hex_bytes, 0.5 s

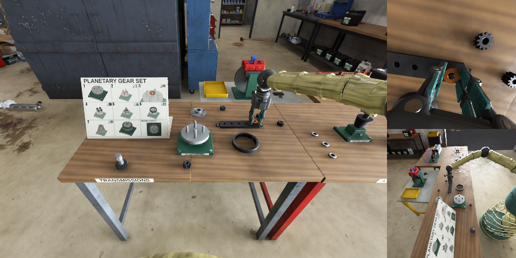R 339 554 747, 0 100 -1, 99 0 -13, 32. Base. Camera 1448, 0 64 77, 100 0 0

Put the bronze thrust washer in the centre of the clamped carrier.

64951F59280380D7C9CC2800800800
